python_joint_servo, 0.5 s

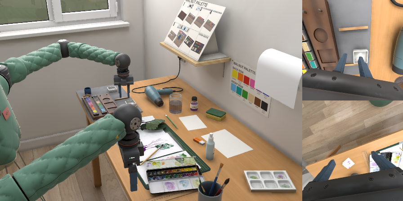R joints 95 85 -79 110 96 -104 25, 608 -608 190, 0 0 -100, 0 100 0, 110. L joints 92 55 -90 110 92 -91 -44, 734 280 71, 0 0 -100, 99 -16 0, 35. Torso joints 461. Base. Camera 483 -1450 857, 21 88 -43, 97 -24 -2
right.servo_j([1.661, 1.491, -1.386, 1.918, 1.670, -1.822, 0.440])
right.gripper.move(0.110)
left.servo_j([1.612, 0.967, -1.575, 1.919, 1.603, -1.586, -0.776])
left.gripper.move(0.035)
torso.move(0.461)
base.move(0.000, 0.000, 0.000)

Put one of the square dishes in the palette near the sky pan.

right.servo_j([1.664, 1.491, -1.384, 1.919, 1.672, -1.825, 0.442])
left.servo_j([1.598, 0.912, -1.577, 1.852, 1.586, -1.573, -0.517])
torso.move(0.459)
